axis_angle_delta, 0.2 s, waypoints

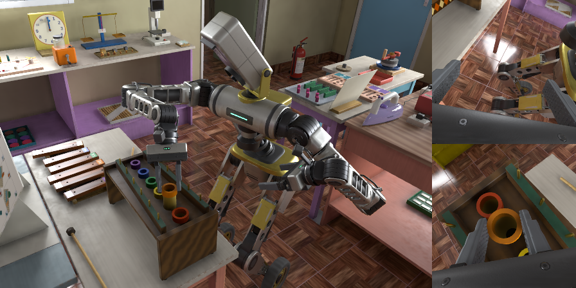R 516 63 981, 43 51 -75, 76 -65 0, 41. L 245 239 959, -1 -85 -52, -100 -1 3, 110. Base. Camera 1016 625 1599, -66 -53 -53, -64 77 4

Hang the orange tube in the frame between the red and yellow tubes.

right position: 0.0 0.0 -4.5; gripper: 0.1
left position: 0.0 0.0 0.0
base: 0.0 0.0 0.0
